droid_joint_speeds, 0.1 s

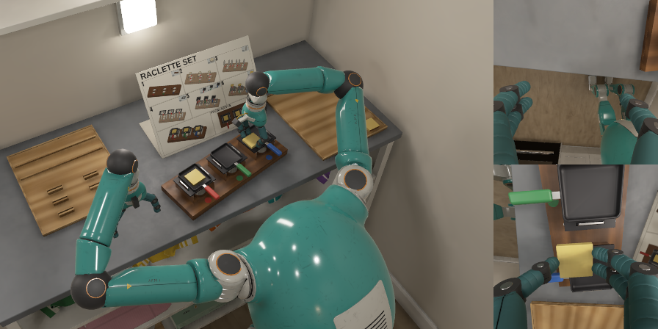R joints 132 73 -72 111 113 -99 68, 454 -163 131, 3 0 -100, 100 4 3, 42, tips 0 -30 145, 12 29 146, -12 29 147. L joints 123 99 -58 117 -59 110 -41, 391 311 167, -2 -1 -100, -8 -100 1, 115, tips 0 67 145, 12 -66 146, -12 -65 146. Torso joints 346. Base. Camera -436 662 1431, 48 -43 -76, -63 -77 4

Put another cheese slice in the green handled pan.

[0.05, -0.63, -0.04, -0.43, -0.08, -0.01, 0.11, 0.79, 0.000, 0.000, 0.000, 0.000, 0.000, 0.000, 0.000, 0.000, 0.000, 0.00, 0.00, 0.00, -0.01, 0.00, 0.00, 0.00, 0.08, 0.000, 0.000, 0.000, 0.000, 0.000, 0.000, 0.000, 0.000, 0.000, -0.001, 0.000, 0.000, 0.00]
